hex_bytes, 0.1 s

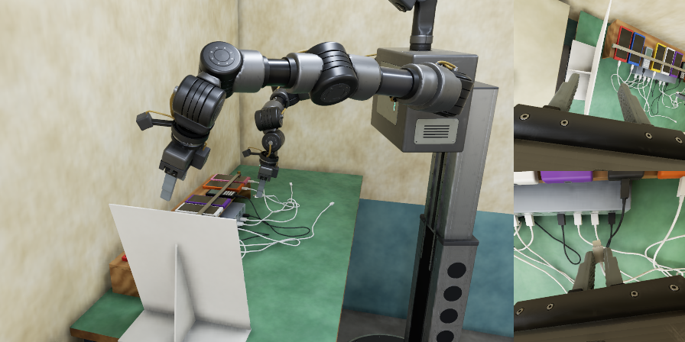R 8 593 1463, -24 97 2, 8 0 100, 15. L -170 309 813, -34 87 36, 27 -28 92, 60. Base. Camera 732, 0 33 94, 100 0 0

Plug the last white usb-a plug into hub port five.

8736C882280180A81BFFF80080080080080080074A800800800
